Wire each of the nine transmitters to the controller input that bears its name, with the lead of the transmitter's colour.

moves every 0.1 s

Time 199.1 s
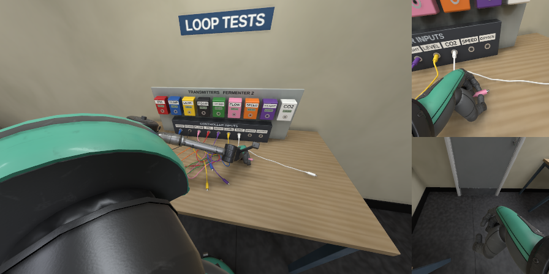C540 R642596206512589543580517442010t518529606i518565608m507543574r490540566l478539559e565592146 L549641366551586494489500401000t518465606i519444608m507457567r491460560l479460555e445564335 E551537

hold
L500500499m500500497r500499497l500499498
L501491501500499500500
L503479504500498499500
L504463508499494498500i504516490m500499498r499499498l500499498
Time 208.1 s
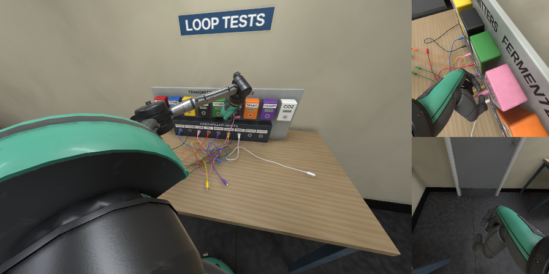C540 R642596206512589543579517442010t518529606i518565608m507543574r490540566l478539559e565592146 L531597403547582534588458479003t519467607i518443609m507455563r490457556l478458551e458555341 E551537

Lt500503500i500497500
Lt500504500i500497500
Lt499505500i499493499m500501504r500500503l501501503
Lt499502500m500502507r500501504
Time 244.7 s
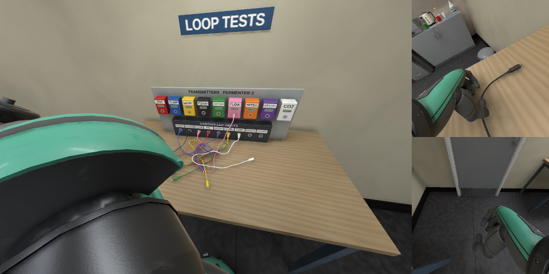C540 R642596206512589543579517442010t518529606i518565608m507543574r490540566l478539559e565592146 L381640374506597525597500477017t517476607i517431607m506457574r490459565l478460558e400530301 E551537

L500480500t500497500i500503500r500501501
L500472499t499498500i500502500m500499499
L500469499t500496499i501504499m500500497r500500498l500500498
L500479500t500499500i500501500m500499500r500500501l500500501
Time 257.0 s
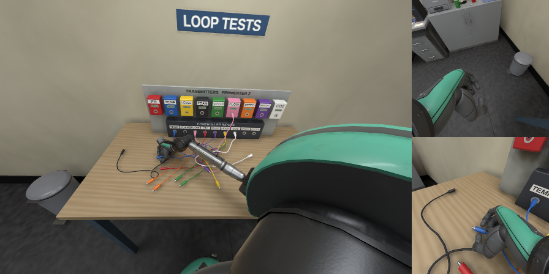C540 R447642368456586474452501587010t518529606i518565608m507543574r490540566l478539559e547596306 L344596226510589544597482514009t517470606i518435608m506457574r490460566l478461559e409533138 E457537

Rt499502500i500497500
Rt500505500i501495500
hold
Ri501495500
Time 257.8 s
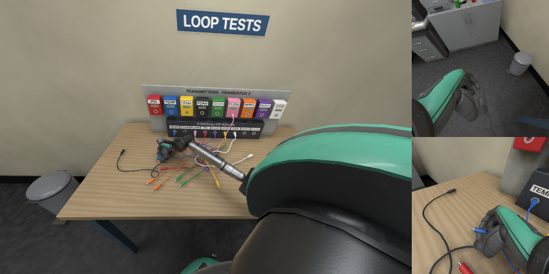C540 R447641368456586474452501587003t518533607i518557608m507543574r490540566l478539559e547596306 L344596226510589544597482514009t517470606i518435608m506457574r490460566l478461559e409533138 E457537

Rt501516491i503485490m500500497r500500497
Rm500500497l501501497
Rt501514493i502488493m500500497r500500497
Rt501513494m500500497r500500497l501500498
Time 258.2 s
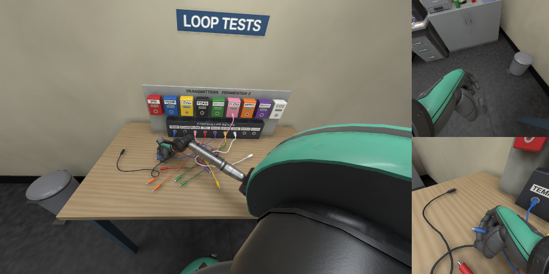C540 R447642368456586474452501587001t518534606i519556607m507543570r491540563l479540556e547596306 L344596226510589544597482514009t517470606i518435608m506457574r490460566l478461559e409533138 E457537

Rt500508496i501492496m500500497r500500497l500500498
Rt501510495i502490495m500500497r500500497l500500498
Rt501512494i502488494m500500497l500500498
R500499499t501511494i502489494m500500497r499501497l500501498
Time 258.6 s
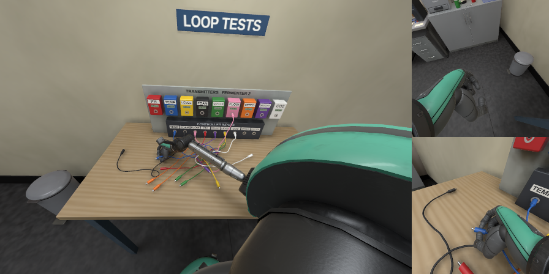C540 R447642368456586474452501587001t518534606i520556608m507544566r491540559l479540554e547596306 L344596226510589544597482514009t517470606i518435608m506457574r490460566l478461559e409533138 E457537

R498491496t501513493i501487492m500500497l500501498
R495479492498500500500t501513493i500488492l500501498
R492464487496502501500t501509495i499491495m500501498r500501499
R491456484493504501500l500501499
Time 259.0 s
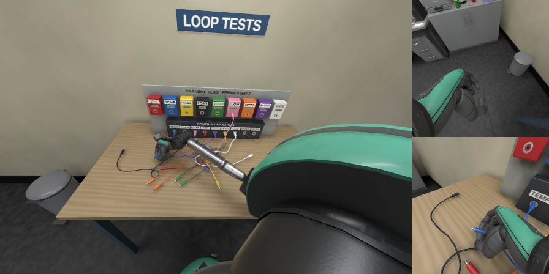C540 R446634365455585473453503588001t517534607i519555608m507544563r490541557l478541551e547596306 L344596226510589544597482514009t517470606i518435608m506457574r490460566l478461559e409533137 E457537

R493457484491506500500t501510495i502490495m500501499r500502499
R495462487490509500500t501512494i501489494
R497468490490511500500t502514493i502487492
R498474493490512500500t502516491i502486490
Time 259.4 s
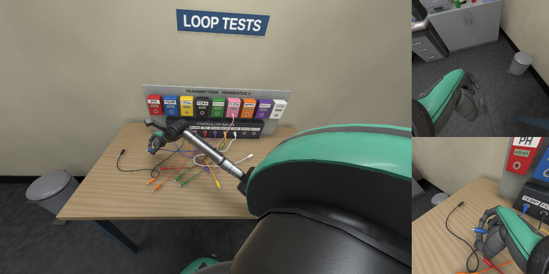C540 R443617360451581468464515592001t517534607i521555608m507545562r490542556l478542551e545596307 L344596226510589544597482514009t517470606i518435608m506457574r490460566l478461559e409533137 E457537

R499478495490513499500t503517490i501484489
R500481497490513499500t503519489i504483489
R500483499491514500500
R501485500491514500500t502517490i503485490
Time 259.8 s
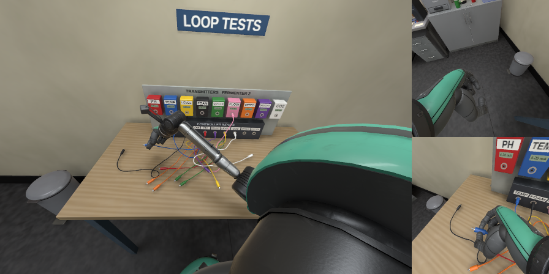C540 R443609358445577467483528594001t517534607i519555608m507545562r490542556l478542551e541596307 L344596226510589544597482514009t517470606i518435608m506457574r490460566l478461559e409533137 E457537

R501486500491514500500t502514492i503487492r500501499
R501487502491515500500t502516491i503485490
R501489503492515500500t502515492i503486491
R502490503492515500500t502516491i503485490
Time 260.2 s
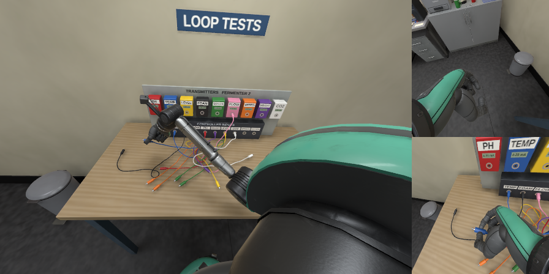C540 R443604359438572470503540592001t517534607i519555608m507545562r490543555l478542551e536596306 L344596226510589544597482514009t517470606i518435608m506457574r490460566l478461559e409533137 E457537

R503490504492516500500t502515492i503486491
R502490504493516500500t502513493i502488493
R503492504493516500500t503514492i503486491
R503492505493516501500t503516491i503485490e491498501
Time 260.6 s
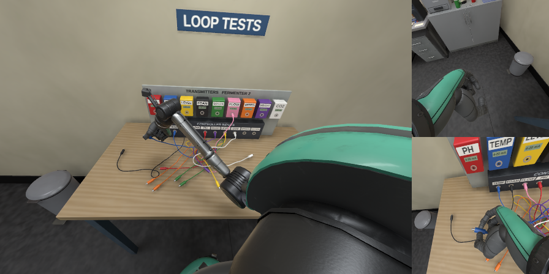C540 R444600361432570477521548585001t517534607i520555608m507545562r490543555l478542551e531596306 L344596226510589544597482514009t517470606i518435608m506457574r490460566l478461559e409533137 E457537

R503492506493516501500i502486491e492497502
R503493506493516501500t502513492i503487492
R504494506494516500500t502509495i502491495
R504494506494516500500
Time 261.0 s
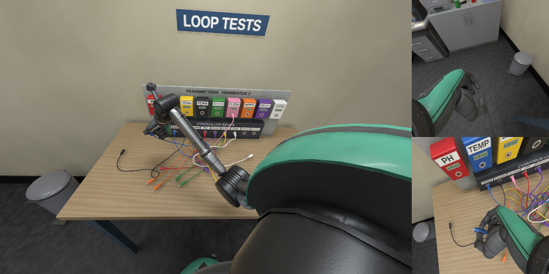C540 R445597364427567488541557571001t517534607i519555608m507545562r490543555l478542551e527595306 L344596226510589544597482514009t517470606i518435608m506457574r490460566l478461559e409533137 E457537

R504495506494516501500
R504495507494517501500
R505495507495517501500e494495505
R505495507495516501500t502510495i501490494e499493509
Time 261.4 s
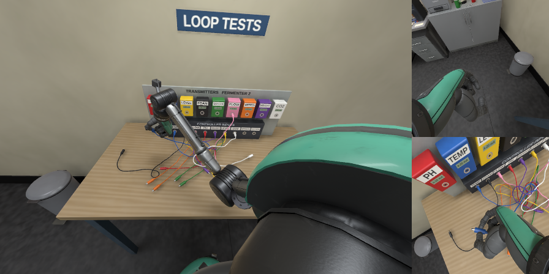C540 R447595367424565501555563554001t517534607i520555608m507545562r490543555l478542551e524593306 L344596226510589544597482514009t517470606i518435608m506457574r490460566l478461559e409533137 E457537

R505496507495516500500t502509495i501491495e497494507
R505496508495517501500e492495503
R506497508495517501500t501509495e491496501
R506497508496516501500e495494505
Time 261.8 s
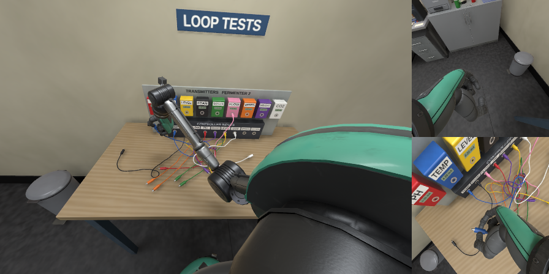C540 R449593371425565514565567535001t517534607i520555608m507545562r490543555l478542551e522591308 L344596226510589544597482514009t517470606i518435608m506457574r490460566l478461559e409533137 E457537

R506498509496516500500e499493508
R507498510496516500500e497493507
R508499511496516501500e494495504
R508500511497516501500e493496502
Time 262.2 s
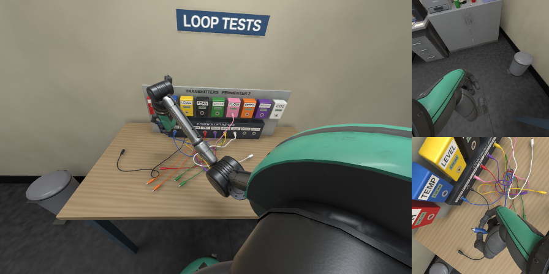C540 R452593375429566526571569517001t517534607i520555608m507545562r490543555l478542551e520589311 L344596226510589544597482514009t517470606i518435608m506457574r490460566l478461559e409533137 E457537

R508501513497516500500e493495502
R509501515497515500500
R509504516498512500500
R509505516499508501500
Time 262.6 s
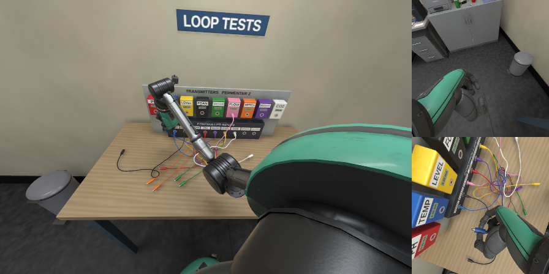C540 R456593381436567538572569499001t517534607i520555608m507545562r490543555l478542551e518587312 L344596226510589544597482514009t517470606i518435608m506457574r490460566l478461559e409533137 E457537

R508505514499505501500
R506504511
R503502506500501500500
R501500502
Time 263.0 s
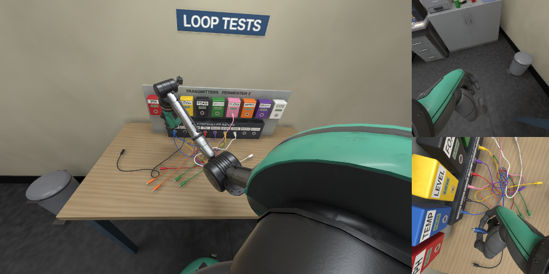C540 R458596387438567541571570493001t517534607i520555608m507545562r490543555l478542551e518586313 L344596226510589544597482514009t517470606i518435608m506457574r490460566l478461559e409533137 E457537

hold
hold
R500502510
R500503521
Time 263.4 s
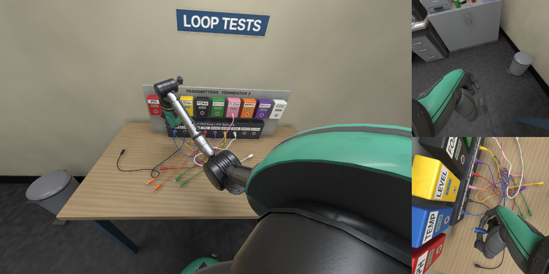C540 R458596390438567541571570493001t517534607i520555608m507545562r490543555l478542551e518585313 L344596226510589544597482514009t517470606i518435608m506457574r490460566l478461559e409533138 E457537

R500504529
R499505530t502511494i501489494
R500504525t502513493i501488492
R500502518t502515492i502486491
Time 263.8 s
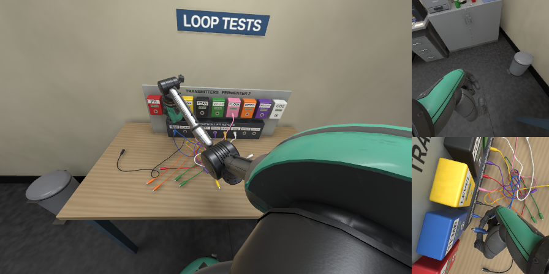C540 R458598400438567541571570493001t517534607i520555608m507545562r490543555l478542551e516579318 L344596226510589544597482514009t517470606i518435608m506457574r490460566l478461559e409533137 E457537

R501501509t502517491i502485490
Rt502512493i502488493
R500500500500501499500t502509495i502491495
hold
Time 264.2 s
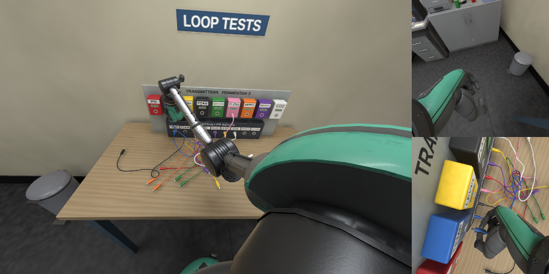C540 R458598402439567542572569493001t517534607i519555608m507545562r490543555l478542551e515577319 L344596226510589544597482514009t517470606i518435608m506457574r490460566l478461559e409533137 E457537

R500500499500500500500
R500500499
hold
R500499500
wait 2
R500499501
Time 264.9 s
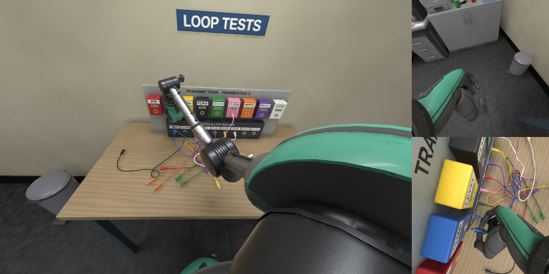C540 R458598402439567542572570493001t517534607i520555608m507545562r490543555l478542551e515577319 L344596226510589544597482514009t517470606i518435608m506457574r490460566l478461559e409533137 E457537

hold
hold
hold
R499499501499503500500
R499499502498506499500
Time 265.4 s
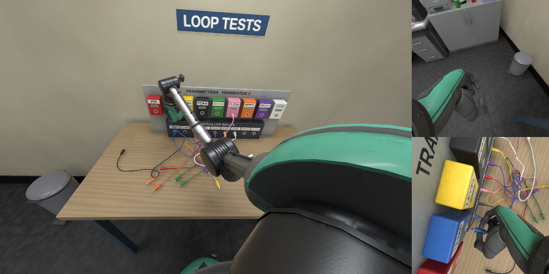C540 R458598402439567542571569492001t517534607i520555608m507545562r490543555l478542551e515577319 L344596226510589544597482514009t517470606i518435608m506457574r490460566l478461559e409533137 E457537

R499499503498508499500
R500500503498507499500
R500499502499505500500
hold
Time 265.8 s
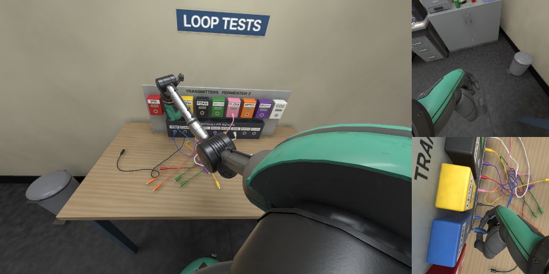C540 R458598403444569546571568484001t517534607i520555608m507545562r490543555l478542551e512574320 L344596226510589544597482514009t517470606i518435608m506457574r490460566l478461559e409533137 E457537

hold
R499500503499502499500t501512493i501488493
R498500505498505497500t502514493i502487492
R498500506t502516491i501485490
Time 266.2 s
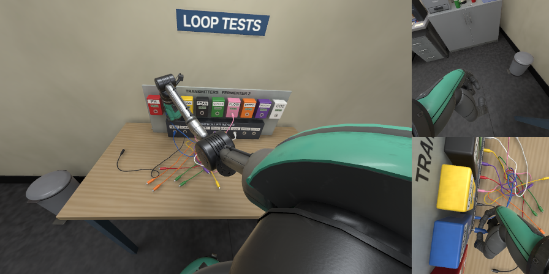C540 R458598405447571547572567480001t517534607i520555608m507545562r490543555l478542551e511571321 L344596226510589544597482514009t517470606i518435608m506457574r490460566l478461559e409533137 E457537

R499500506499503499500t502515492i501486491
R500500506t502510495i502490495
R500499506
R500500505t503512494i501488493
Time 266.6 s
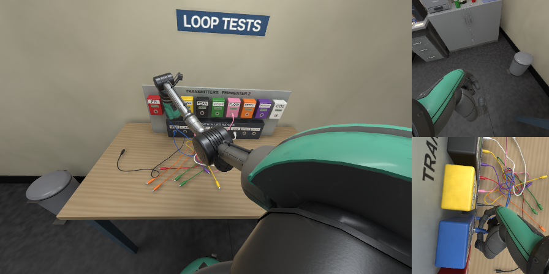C540 R457598407449572548572566478001t516534607i522555609m507545562r490543555l478542551e509568322 L344596227510589544597482514009t517470606i518435608m506457574r490460566l478461559e409533138 E457537

R500499504t503514493i499487492
Rt504515492i500485491
Rt505517490i503484489
Rt505518489i503482488
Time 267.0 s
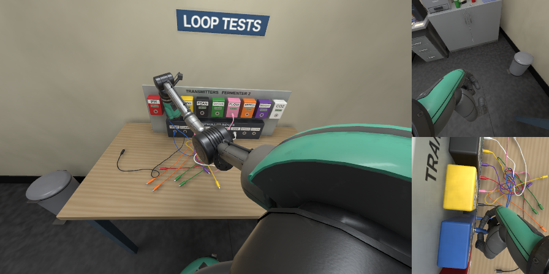C540 R457598407449572548572566478000t515535606i520555608m507545562r490543555l478542551e509567322 L344596227510589544597482514009t517470606i518435608m506457574r490460566l478461559e409533138 E457537

R502499503502501499500
R503498504503503499500
R503497505503503499500
R502497506502502499500
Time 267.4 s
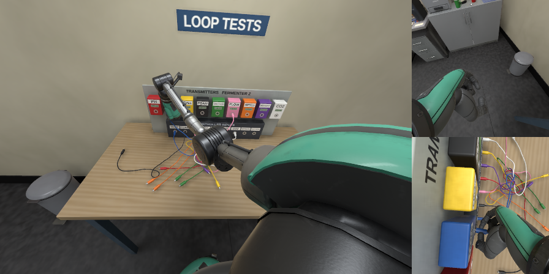C540 R458598408451571551572566478000t514535606i519555608m507545562r490543555l478542551e509568322 L344596227510589544597482514009t517470606i518435608m506457574r490460566l478461559e409533138 E457537

R502497507
R502496508
R501497508
R501496508
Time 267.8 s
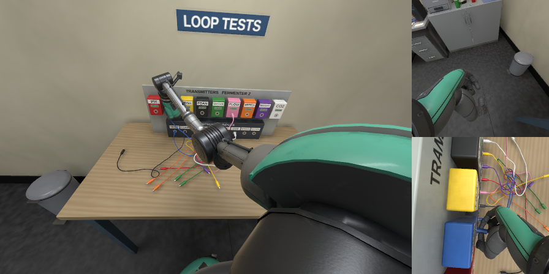C540 R458598409452571551572565478000t513535606i519556609m507545562r490543555l478542551e509566323 L344596227510589544597482514009t517470606i518435608m506457574r490460566l478461559e409533138 E457537

hold
hold
hold
R502497505
R504498503
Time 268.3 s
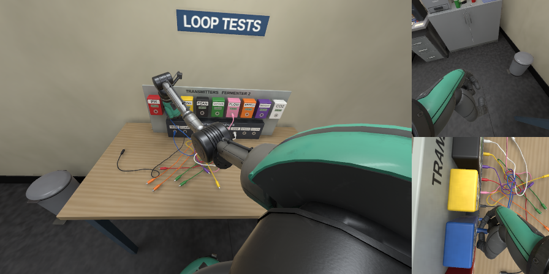C540 R458598409452571552572565478000t513536606i519556609m507545562r490543555l478542551e509566323 L344596227510589544597482514009t517470606i518435608m506457574r490460566l478461559e409533138 E457537

R504498504
R504497505
R504497506
R503497507
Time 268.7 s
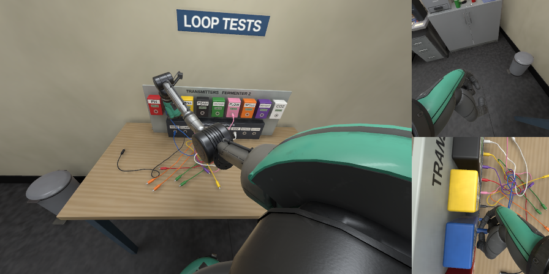C540 R459598409452571551572565478000t512536606i519556609m507545562r490543555l478542551e509566323 L344596227510589544597482514009t517470606i518435608m506457574r490460566l478461559e409533138 E457537

R502496508
R502496508
hold
R502497508
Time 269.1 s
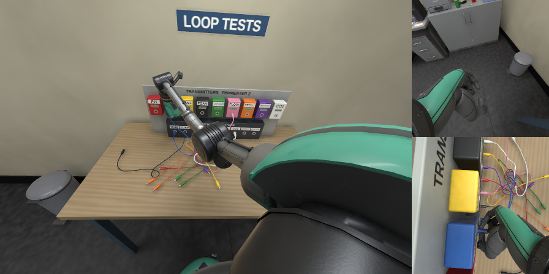C540 R458598410452571551572565478000t512536606i519556609m507545562r490543555l478542551e509566323 L344596227510589544597482514009t517470606i518435608m506457574r490460566l478461559e409533138 E457537

hold
hold
hold
R501497502
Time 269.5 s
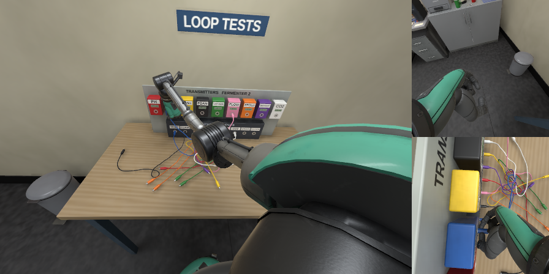C540 R458598410452571552572565478000t512536606i519556609m507545562r490543555l478542551e509565324 L344596227510589544597482514009t517470606i518435608m506457574r490460566l478461559e409533138 E457537

R500498499t508518490i504481487
R499499498t507512494i503487491m500500503r500499502l500499501
Rt506503499i501499496m500499506r500498506l501499503
Rt505495500i500508498m500499510r500498509l501498507
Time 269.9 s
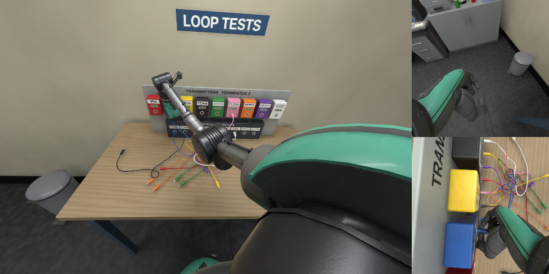C540 R458598409452570552572566478001t515535606i519557608m507544567r490541559l479541553e509567322 L344596226510589544597482514009t517470606i518435608m506457574r490460566l478461559e409533137 E457537

Rt504493501i499509499r500498507l500499505
Rt502493502i498508500m499500506r500499505l500499502
Rt502495501i499503501l500500502
Rt502496500m500500501r500500502
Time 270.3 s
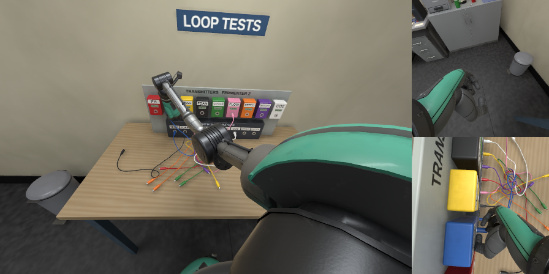C540 R458597409452570552572566478011t517529607i517566608m506544574r490540566l478539558e509567322 L344596226510589544597482514009t517470606i518435608m506457574r490460566l478461559e409533138 E457537

R500500500500499500500i500499500
R500501498502494500500l500500501
R501501496504489499500t502499500r499500501
R501502494505486498500t501501500i500499500e516519497
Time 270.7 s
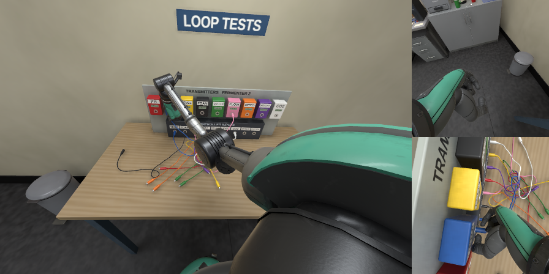C540 R458598408447569549575566488013t519527607i517565608m506544574r490540567l478539559e511570321 L344596226510589544597482514009t517470606i518435608m506457574r490460566l478461559e409533137 E457537

R501501493505486499500t499502500r500500499
R501501495503491499500t499502500
hold
hold
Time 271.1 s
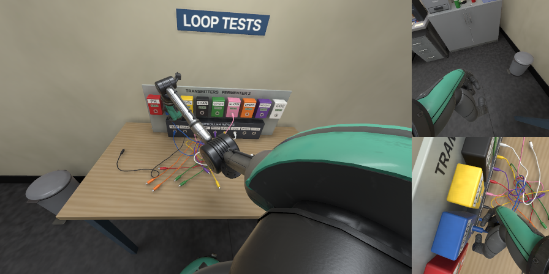C540 R458598406443568546576565499011t518529607i517565608m506544574r490540566l478540559e515575321 L344596226510589544597482514009t517470606i518435608m506457574r490460566l478461559e409533137 E457537

hold
Rt500504500i501495500
hold
Ri501495500
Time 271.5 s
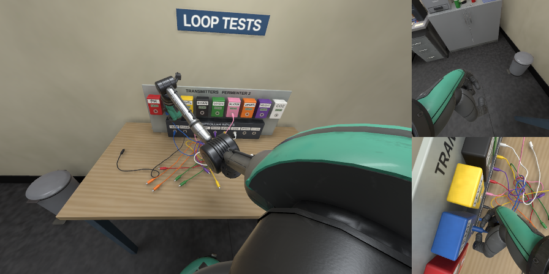C540 R458598406443568546576565499006t518531607i518561608m506544574r490540566l478540559e515575321 L344596226510589544597482514009t517470606i518435608m506457574r490460566l478461559e409533137 E457537

Rt499503500i500495500
Ri500495500
Rt500502500i500500499
Rt501501499i501497498
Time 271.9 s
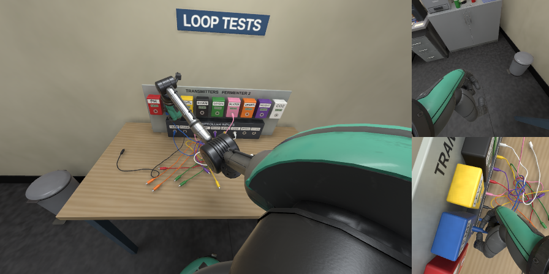C540 R458598406443568546576565499002t518534607i518559608m506544574r490540566l478540559e515575321 L344596226510589544597482514009t517470606i518435608m506457574r490460566l478461559e409533137 E457537

Rt501508495i502490494m500500498r500501498l501500499
Rt501514492i503484491m500500497r500500497l501500497
Rt502516491i504483490m500500497r500500497
Rm500500497r500500497l501500498
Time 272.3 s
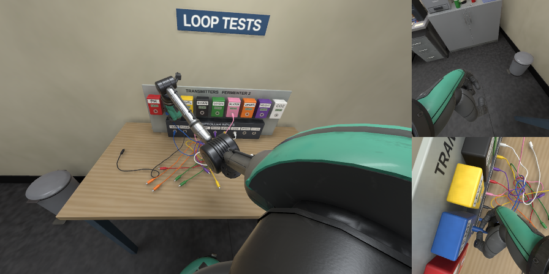C540 R458598406443568546576565499000t518535606i518557608m507544571r490540563l479540556e515575321 L344596226510589544597482514009t517470606i518435608m506457574r490460566l478461559e409533137 E457537

Rt501515492i503484491m500500497r500500497l501500498
Rt501511494i503488493m500500497r500500497l500500498
Rt501508496i502491495m500500497r500500497l500500498
Rm500500497r500501497l500500498
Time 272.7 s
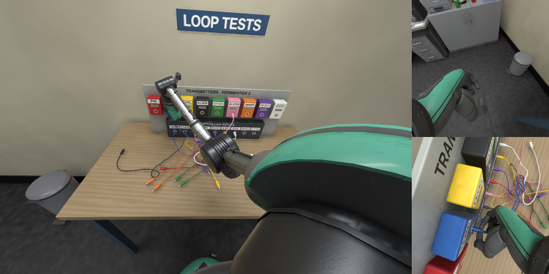C540 R458598406443568546576565499000t518535606i518556608m507544567r490540559l479540554e515575321 L344596226510589544597482514009t517470606i518435608m506457574r490460566l478461559e409533137 E457537

R500499501m500500497l500501498
R500499502i502490494m500500497r500501498l500501498
R500498504t501511494i502488493
R500497505501500500500t501512493i502486492m500501498r499501498l500501499
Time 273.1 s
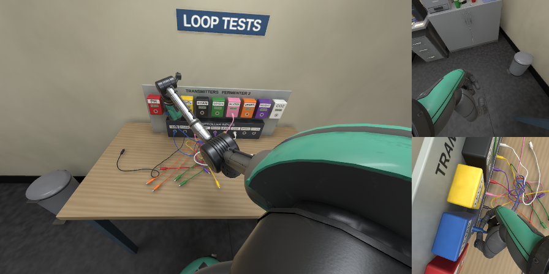C540 R458598406443568546576565499000t518535606i519557608m507544564r490541557l479541552e515575321 L344596226510589544597482514009t517470606i518435608m506457574r490460566l478461559e409533138 E457537

R500497506t502514492i503485491l500501499
R499497507t502516491i503483489r500501499
R499497508t503517490i504482488r500502499
R499497509i504481487
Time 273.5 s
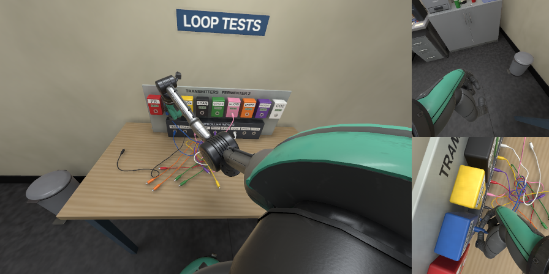C540 R458597408443568546576565499000t515536606i518557609m507545563r490543556l478542551e514574322 L344596227510589544597482514009t517470606i518435608m506457574r490460566l478461559e409533138 E457537

R499497508
R499497508
R499497507
hold
hold
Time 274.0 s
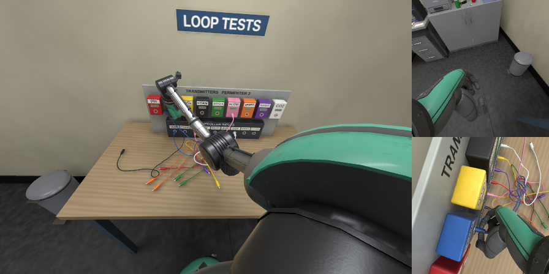C540 R458597408443568546576565498000t514536606i518557609m507545563r490543556l478542551e514573322 L344596227510589544597482514009t517470606i518435608m506457574r490460566l478461559e409533138 E457537

R499498502t504512493i503484490
R499498498t504510495i502487492
R499498497t504508496i502489493
R500498497t502506497i499490494
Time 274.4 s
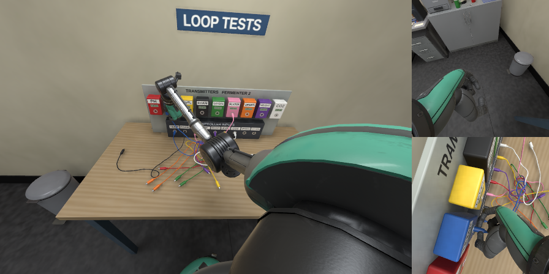C540 R458598407443568546576565498000t516536606i524558610m507545563r490543556l478542551e515574321 L344596226510589544597482514009t517470606i518435608m506457574r490460566l478461559e409533137 E457537

R499497496t502505498i496491495
R499498494500500500500t501504498
R499498495i500493496
Rt500504498
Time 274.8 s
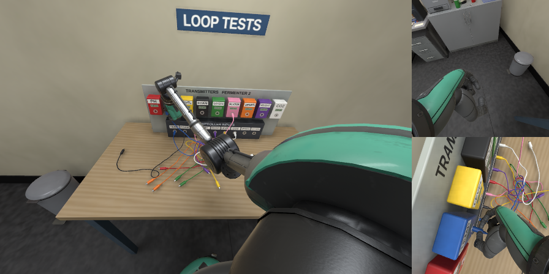C540 R458597406443568547576565498001t518535607i519557610m507545563r490543556l478542551e515575320 L344596226510589544597482514009t517470606i518435608m506457574r490460566l478461559e409533137 E457537

R499499498r500500501
Rt500503498m500500501r500499501l500500501
Ri501495497
Rt500501499i500498499r500500499
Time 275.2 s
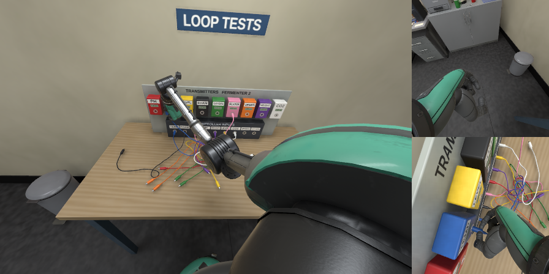C540 R458597405443567547576565499001t518535607i518557609m507545564r490542557l478542552e515575320 L344596226510589544597482514009t517470606i518435608m506457574r490460566l478461559e409533137 E457537

Rt500499500i500501500m500500499r500501499l500500499
Ri500502500m500500499
Rt500497500i500502500
Ri500502500
